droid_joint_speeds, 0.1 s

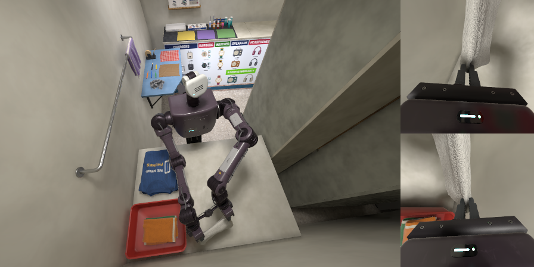R joints 43 -9 1 74 3 -83 -106, 735 -134 235, 54 16 -83, 80 23 56, 8. L joints 110 1 -122 67 -63 -3 83, 684 42 236, 53 15 -83, -80 -23 -55, 8. Torso joints 770. Base. Camera 669 -104 1212, -51 12 -85, 25 97 -2

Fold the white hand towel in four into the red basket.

[-0.01, 0.00, 0.00, 0.02, 0.00, -0.01, 0.00, 0.96, 0.01, 0.00, 0.00, 0.01, -0.01, -0.01, 0.01, 0.95, 0.000, 0.045, -0.076, -0.57]
